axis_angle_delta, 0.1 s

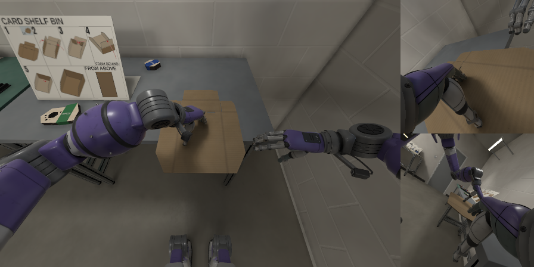R 368 -231 873, 9 49 -87, 17 85 50, 96, tips 15 -12 123, 21 106 124, 4 106 125, -13 107 122. L 457 20 875, 3 -2 -100, -81 59 -3, 96, tips 16 12 123, 21 -106 124, 4 -108 125, -13 -107 122. Base. Head 0 55. Camera 166 0 1276, 57 0 -82, 0 -100 0

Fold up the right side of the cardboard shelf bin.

right position: -0.2 -0.1 -0.7; rotation: 0.45 0.00 0.89 1.1; thumb: 0.0 0.0 0.0; index: 0.0 0.0 0.0; middle: 0.0 0.0 0.0; ring: 0.0 0.0 0.0
left position: -1.9 0.1 -0.8; rotation: 0.27 0.96 -0.09 1.1; thumb: 0.3 0.2 -0.1; middle: 0.1 0.6 0.1
base: 0.0 0.0 0.0
